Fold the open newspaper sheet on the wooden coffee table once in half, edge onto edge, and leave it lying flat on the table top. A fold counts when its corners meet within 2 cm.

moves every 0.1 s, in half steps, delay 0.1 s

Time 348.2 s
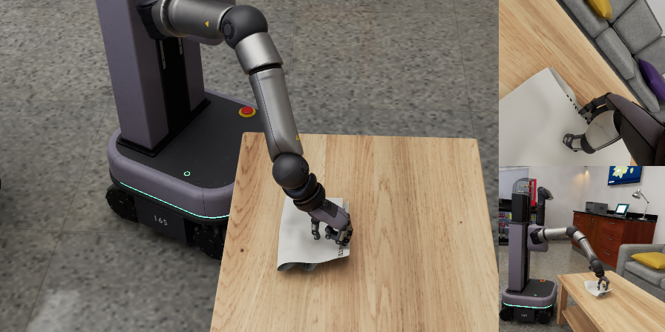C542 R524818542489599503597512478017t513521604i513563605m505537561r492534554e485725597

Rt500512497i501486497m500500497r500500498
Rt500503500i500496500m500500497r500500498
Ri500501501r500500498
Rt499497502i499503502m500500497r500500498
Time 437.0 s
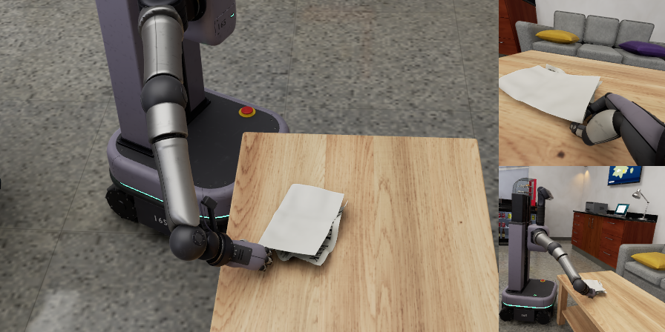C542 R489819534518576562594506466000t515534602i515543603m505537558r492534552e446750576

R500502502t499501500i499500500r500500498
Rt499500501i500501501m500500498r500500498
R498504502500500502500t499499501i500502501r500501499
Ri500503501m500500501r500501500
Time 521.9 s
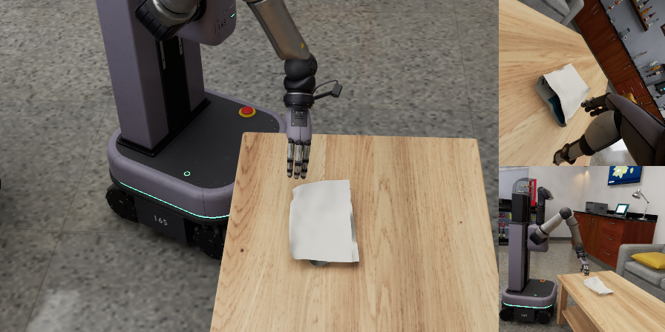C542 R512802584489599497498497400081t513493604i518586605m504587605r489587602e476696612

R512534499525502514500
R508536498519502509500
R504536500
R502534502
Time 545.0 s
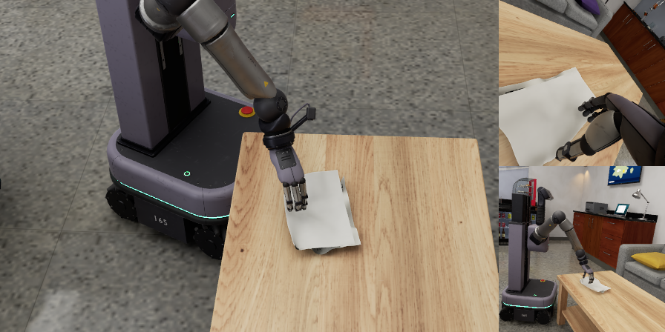C542 R508805566505599510526508404076t512494605i518583606m503582606r489581603e455700594

R503468542474514504500
R503476554474514504500
R502482562474514504500
R504488570476512505500
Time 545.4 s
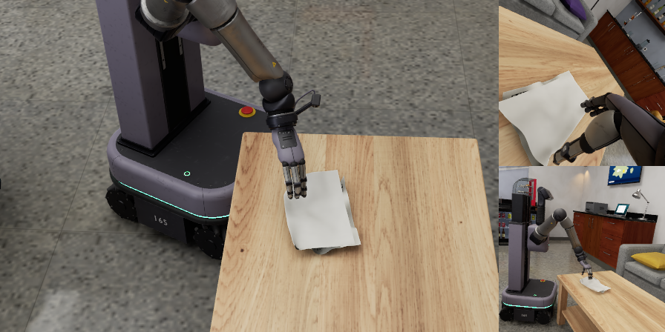C542 R508801573502600495518495402080t513493604i518585605m503585605r490586602e460696600

R504494574478512505500
R504498572480510505500
R504500566482510505500
R503502552
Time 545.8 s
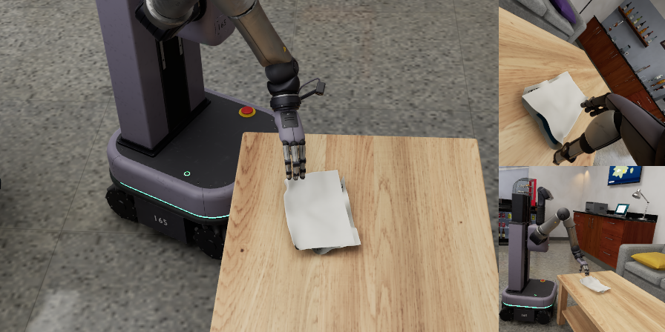C542 R509800585499598482511482402080t513493604i518585605m503585605r490586602e470696607

R502502538492504502500
R501502524
hold
hold
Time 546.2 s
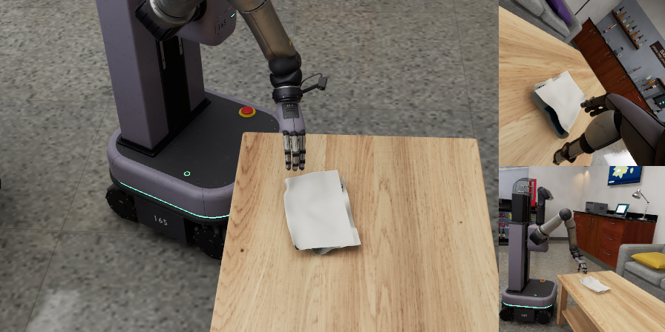C542 R509801589498598479511479403080t513493604i518585605m503585605r490586602e475696610

hold
hold
R499498486
R500496468
R499494442
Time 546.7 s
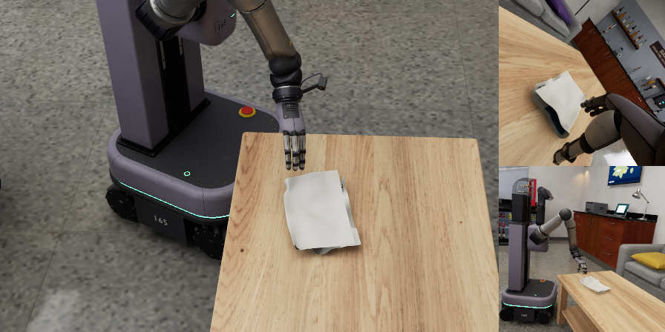C542 R509801587498598479511480403080t513493604i518585605m503585605r490586602e474696609

R499494422
R500494402
R501496386
R501498378
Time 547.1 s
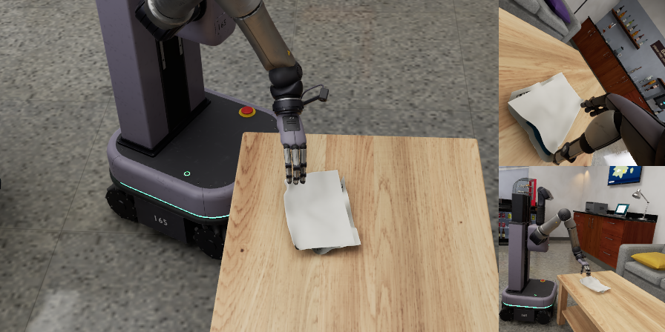C542 R509800573498598480511480403080t513493604i518585605m503585605r490586602e469697605

R499500374
R499500376e478528459
R499500378e482532459
R501504382e488536461
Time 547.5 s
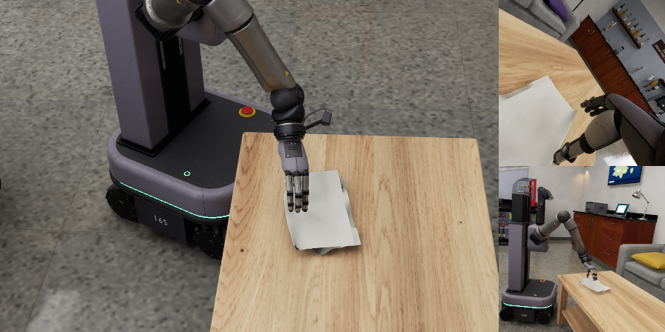C542 R509800552498598480510480403080t513493604i518585605m503585605r490586602e466701598

R501506388498500500500e496540466
R500510394e500542468
R502514404e504544470
R501516416e506544474
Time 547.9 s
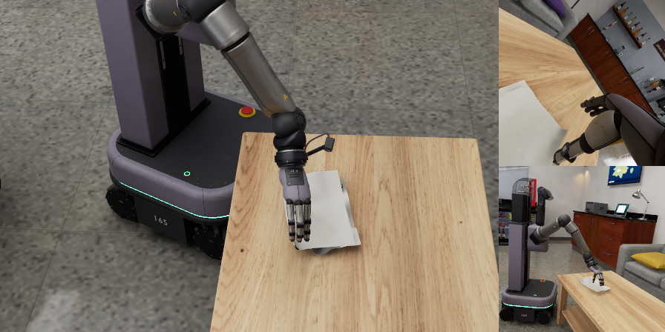C542 R510802534498598479510480403080t513493604i518585605m503585605r490586602e465707593

R500520432e507544476
R499524450
R500528468
R499528482
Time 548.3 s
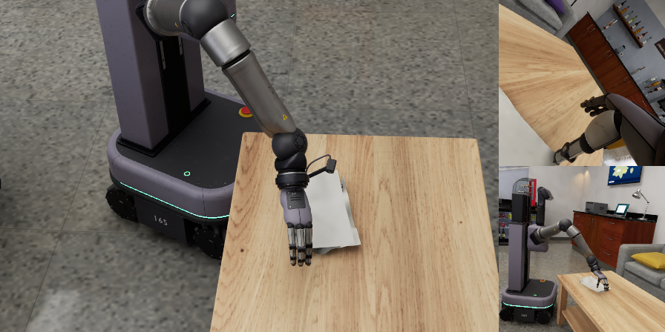C542 R510806524498598479510480403080t513493604i518585605m503585605r490586602e467714589

R498524492
R496520498
R496518502
R494516502
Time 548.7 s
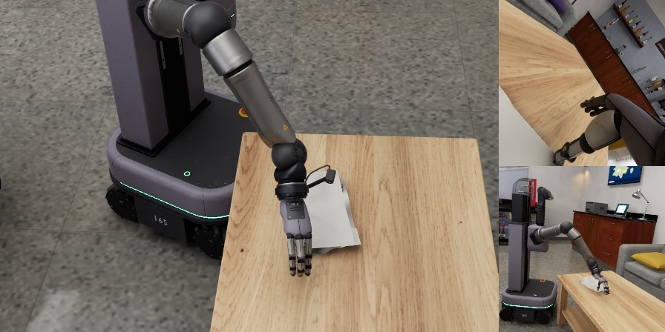C542 R509810523498598479510479403080t513493604i518585605m503585605r490586602e468717588

R494516502
R494512502
R496508502
hold
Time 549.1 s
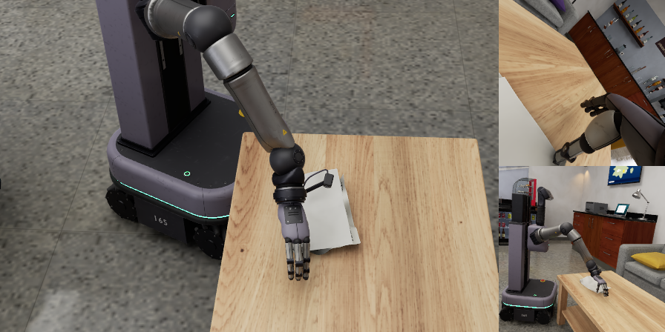C542 R508813523498598479511479403080t513493604i518585605m503585605r490586602e468719588

hold
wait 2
R498502502
R498506502
R496508500
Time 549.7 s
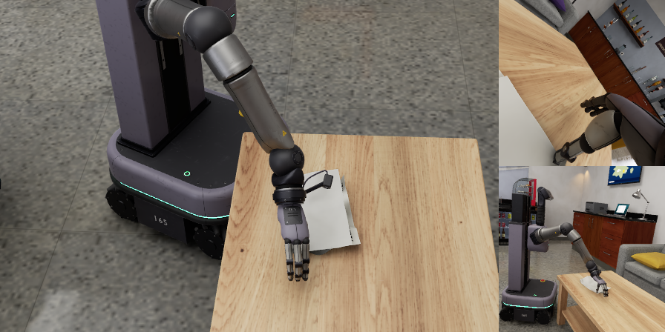C542 R508813523498598479510479403080t513493604i518585605m503585605r490586602e468719588

R496506500
R496504500
hold
hold
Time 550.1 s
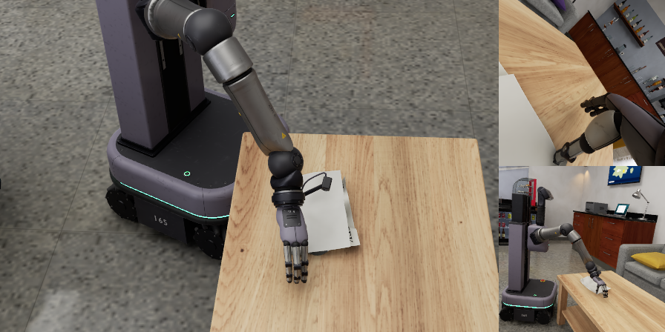C542 R507815523498598479510479403080t513493604i518585605m503585605r490586602e468720587

hold
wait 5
R500494502
R502490502
R504484502
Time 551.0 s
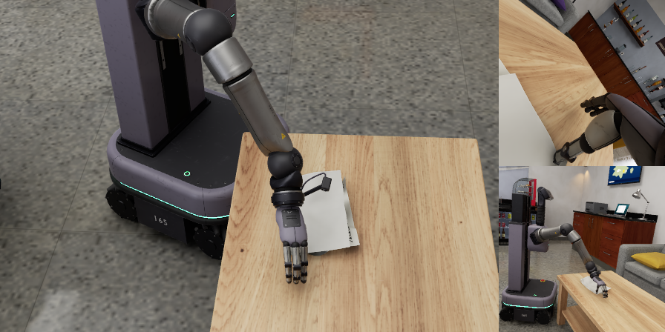C542 R507814523498598479510479403080t513493604i518585605m503585605r490586602e468720587

R506480502
R506474502
R506470502
R504466502
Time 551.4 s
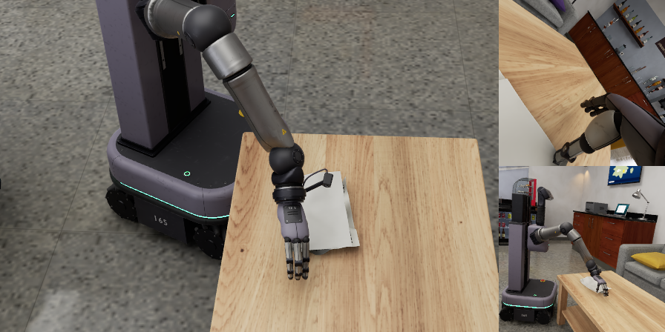C542 R508811523498598479510479403080t513493604i518585605m503585605r490586602e467717588

R500464502
R486466505
R471470510
R457478515
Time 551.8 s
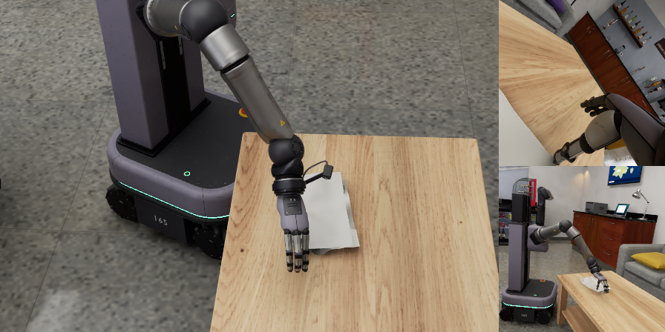C542 R507806524498598479510479403080t513493604i518585605m503585605r490586602e465713589

R449484517
R455492515
R467496512
hold
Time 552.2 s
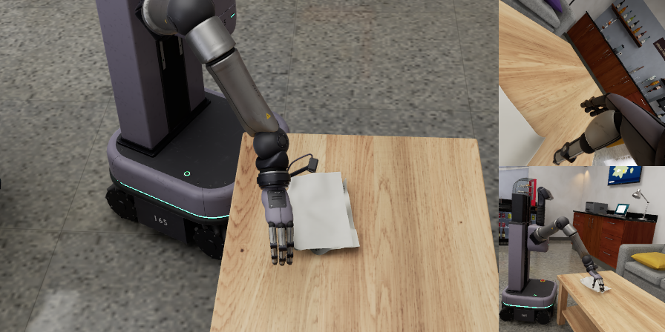C542 R500804526498598479511479403080t513493604i518585605m503585605r490586602e459709589

R492498504
hold
hold
hold
R510498499
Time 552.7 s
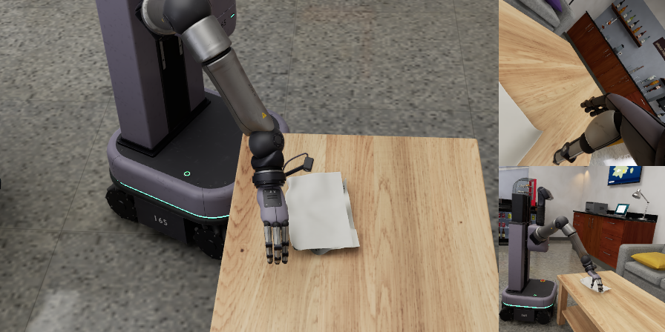C542 R499804527498598479510479403080t513493604i518585605m503585605r490586602e459709589

R520498497
R534500496
R544504495
R546512495
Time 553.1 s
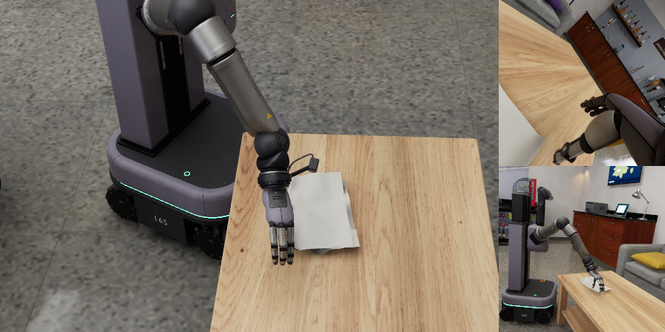C542 R503804526498598479510479403080t513493604i518585605m503585605r490586602e462710589

R540520496
R526526498
R512528499
R502528500
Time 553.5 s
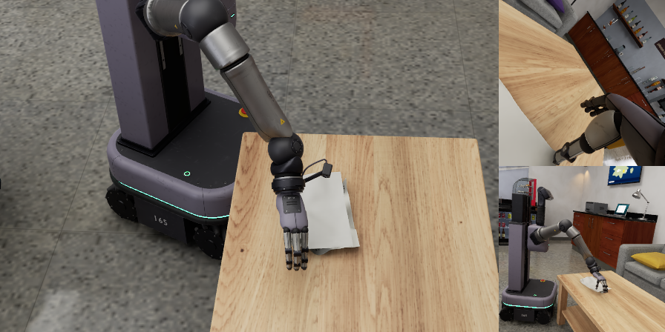C542 R508808525498598479510479403080t513493604i518585605m503585605r490586602e467715589

R498528502
R494526500
R494522500
R494518500
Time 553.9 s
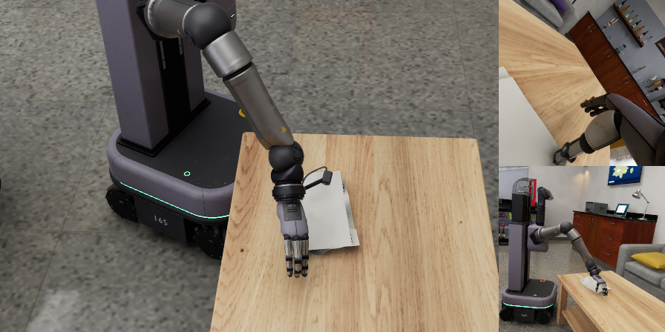C542 R508813525498598479510479403080t513493604i518585605m503585605r490586602e468718588

R494516502
R496512502
R496508502
R498504502
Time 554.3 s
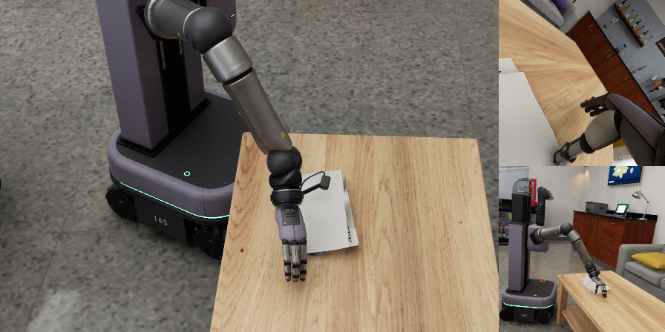C542 R507816525498598479511479403080t513493604i518585605m503585605r490586602e468719587

R498502502
R500502502
hold
hold
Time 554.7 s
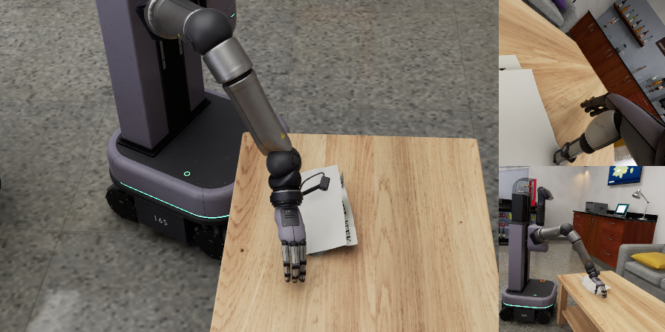C542 R507816525498598479510479403080t513493604i518585605m503585605r490586602e468720587

hold
hold
hold
hold
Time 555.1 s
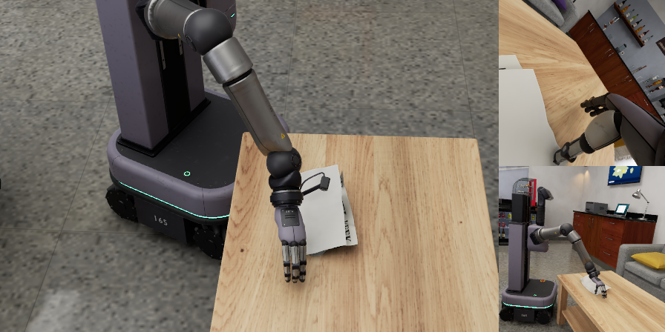C542 R507816525498598479510480403080t513493604i518585605m503585605r490586602e468720587

hold
hold
R500496500
R500492500
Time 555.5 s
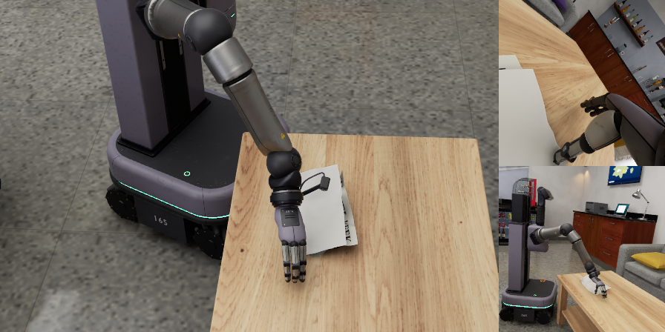C542 R507816525498598479510480403080t513493604i518585605m503585605r490586602e468720587

R502486500
R502482500
R504478502
R506476502
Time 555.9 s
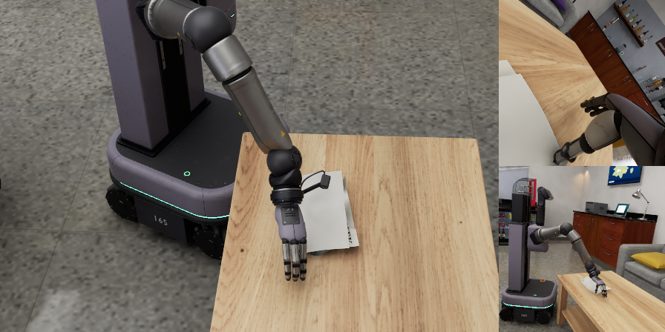C542 R507814525498598479510479403080t513493604i518585605m503585605r490586602e468718588

R508472502
R506470502
R504466502
R498466502
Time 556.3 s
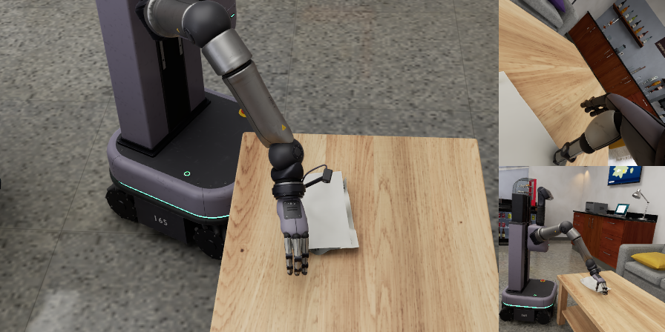C542 R508810525498598479510479403080t513493604i518585605m503585605r490586602e467715589

R488466507
R473470514
R455478523
R444486531
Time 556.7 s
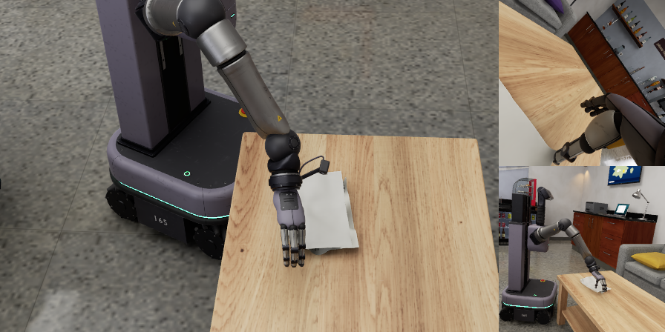C542 R504805527498598479511479403080t513493604i518585605m503585605r490586602e463710590

R450492529
R463496524
R479498515
hold
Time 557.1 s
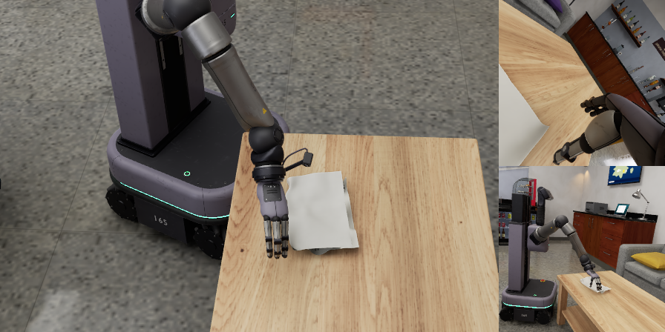C542 R498804531498598479510479403080t513493604i518585605m503585605r490586602e458707590

R496498504
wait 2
R500498502
R502496508
R503490518
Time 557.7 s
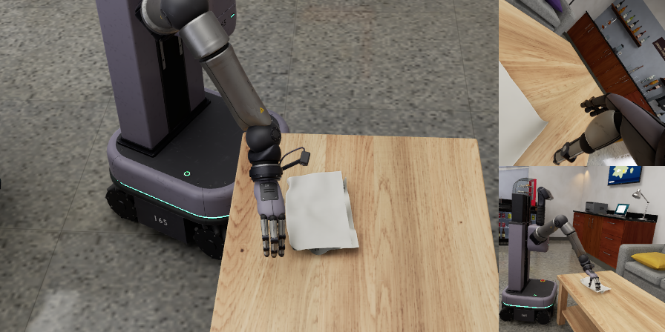C542 R497804531498598479510479403080t513493604i518585605m503585605r490586602e457707590

R506484536
R509480559
R513480581
R518480599
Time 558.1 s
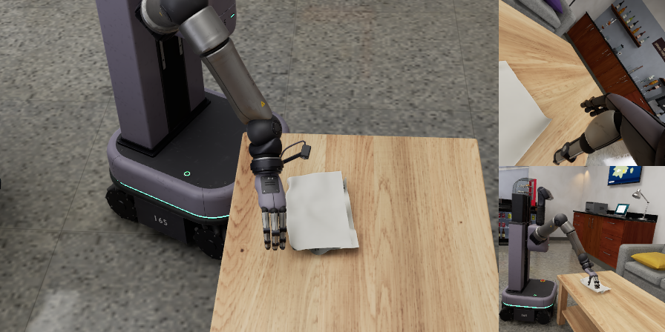C542 R498802537498598479510479403080t513493604i518585605m503585605r490586602e457703593

R520484609
R521490613
R521494613
R523496614
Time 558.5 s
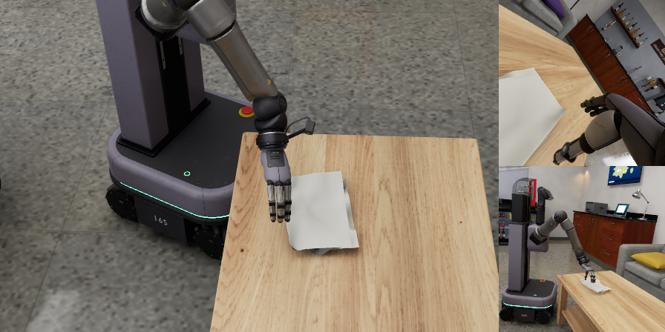C542 R502800557498598479510479403080t513493604i518585605m503585605r490586602e461698598

R523498612
R523500612
R522502607
R520502599
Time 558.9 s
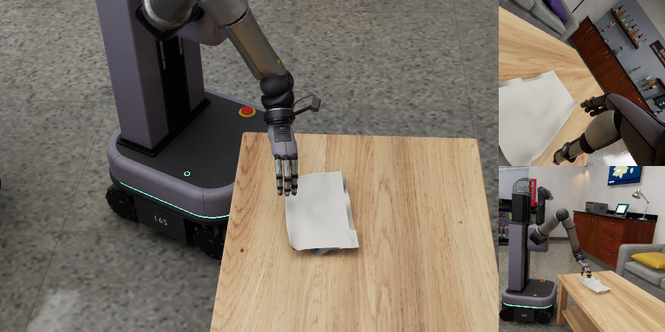C542 R505800573498598479510479403080t513493604i518585605m503585605r490586602e467696604

R519502587
R516502571
R511502553
hold
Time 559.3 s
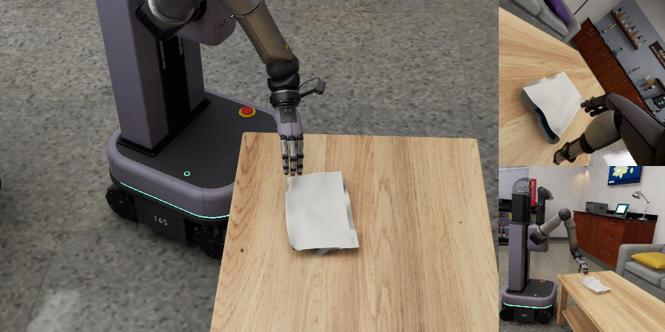C542 R508800586498598479510479403080t513493604i518585605m503585605r490586602e473696608

R503500514
hold
hold
hold
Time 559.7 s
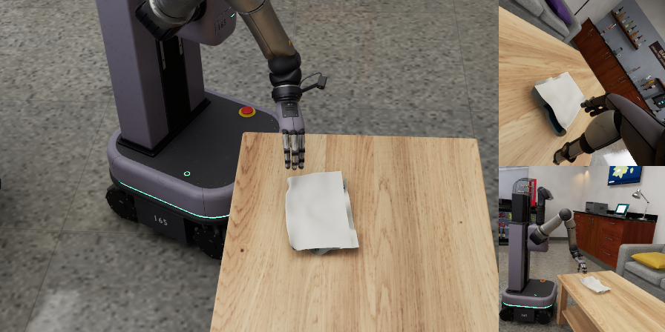C542 R509800589498598479510479403080t513493604i518585605m503585605r490586602e474696609

R500486498504498500500t500496499i500504499m500504500r500504500
R498472496506496500500
R495454490512494503500t500497499e433468488
R489442483518492503500e409464483
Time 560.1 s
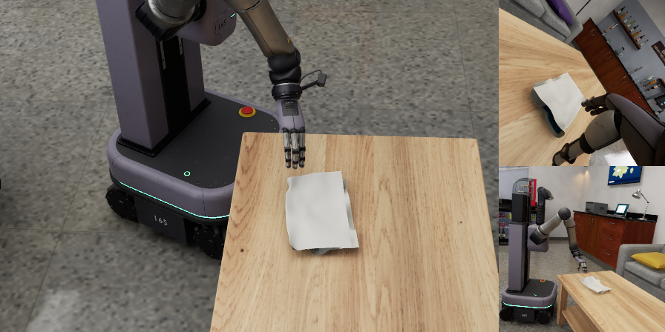C542 R508797588498598482512482402081t513490603i518589604m503589605r490590602e469694608

R480436469522488505500
R470438458522486503500
R465446448522486503500
R461458444520488503500
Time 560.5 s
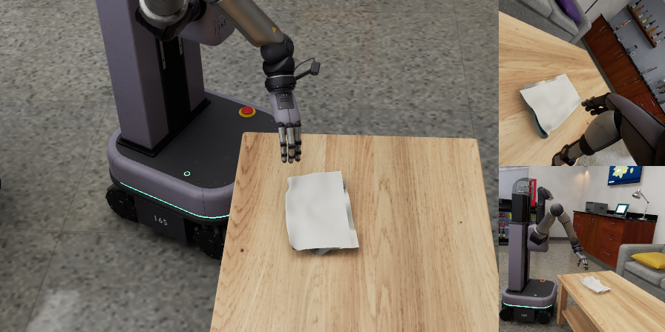C542 R503786581496600496520496402081t513489603i518589604m503589605r490590602e450689605

R463470448516490503500
R469480456512492503500
R482488473e457508487
R491492485e476506493
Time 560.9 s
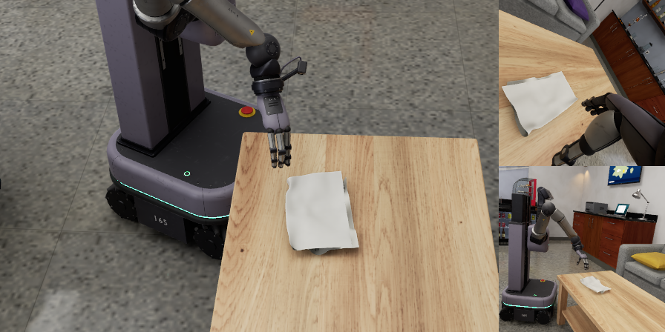C542 R499783575495600502524503403081t513490603i518589604m503589605r490590602e438689603

hold
hold
R500500502500500500500
R500500502
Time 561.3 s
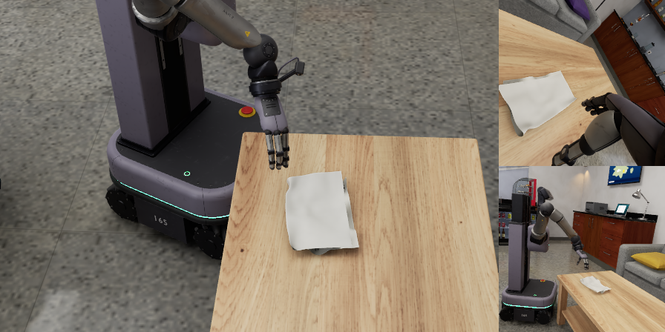C542 R499783574495600502524503403081t513490603i518589604m503589605r490590602e437689602

hold
hold
hold
hold
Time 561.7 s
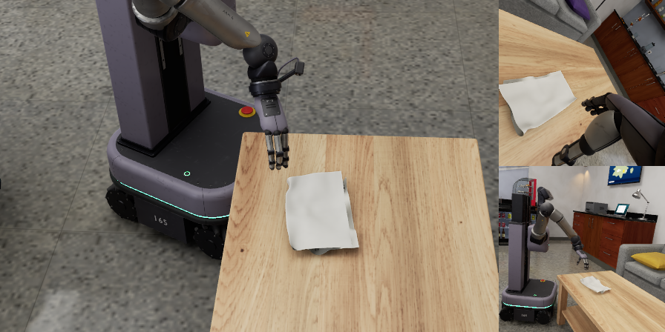C542 R498783574495600502524503403081t513490603i518589604m503589605r490590602e437690602

hold
hold
hold
hold
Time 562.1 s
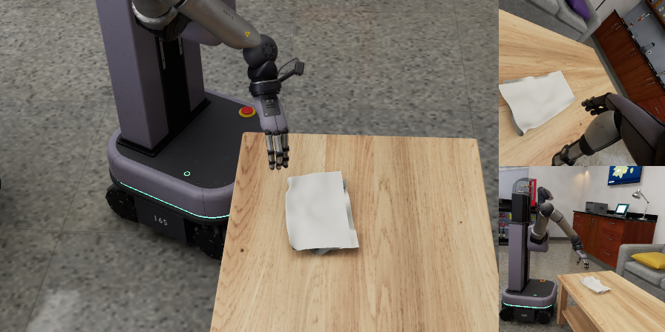C542 R498783574495600502524503403081t513490603i518589604m503589605r490590602e437690602

done
